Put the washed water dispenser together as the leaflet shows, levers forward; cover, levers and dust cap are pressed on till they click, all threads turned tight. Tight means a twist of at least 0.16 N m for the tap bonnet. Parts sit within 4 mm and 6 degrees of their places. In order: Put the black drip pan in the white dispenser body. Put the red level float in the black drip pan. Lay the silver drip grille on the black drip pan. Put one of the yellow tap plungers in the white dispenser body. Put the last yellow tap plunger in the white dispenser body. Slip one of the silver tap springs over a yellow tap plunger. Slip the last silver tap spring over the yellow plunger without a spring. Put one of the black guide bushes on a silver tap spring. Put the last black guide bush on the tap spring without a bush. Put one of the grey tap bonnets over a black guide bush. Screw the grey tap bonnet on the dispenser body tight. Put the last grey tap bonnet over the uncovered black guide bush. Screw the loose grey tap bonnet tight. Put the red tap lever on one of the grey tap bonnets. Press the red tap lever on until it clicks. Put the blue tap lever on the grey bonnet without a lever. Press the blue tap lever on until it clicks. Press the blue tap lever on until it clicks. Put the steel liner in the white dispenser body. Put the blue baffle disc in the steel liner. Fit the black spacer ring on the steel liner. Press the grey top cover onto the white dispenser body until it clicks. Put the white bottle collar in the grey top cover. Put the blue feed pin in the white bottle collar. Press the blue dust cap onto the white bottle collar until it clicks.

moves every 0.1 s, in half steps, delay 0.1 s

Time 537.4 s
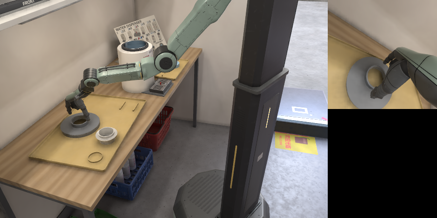C533 R385702548500600500413500550071t520495649i520617650m508553590r487548580e498628545

R500524500
R500524500
R500522500
R500518500
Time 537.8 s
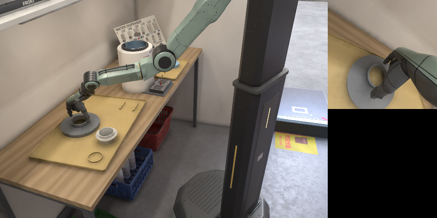C533 R385706548500600500414500551071t520495649i520617650m508553590r487548580e496627545

R500514500
R502508500
hold
hold
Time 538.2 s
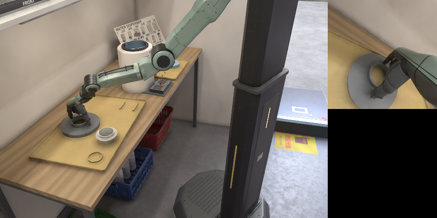C533 R385710548500600500414500551071t520495649i520617650m508553590r487548580e495626545

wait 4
Rt500503500i500497500
R498500502t500505500i500495500
Rt500505500i500495500
Rt500505500i500496500
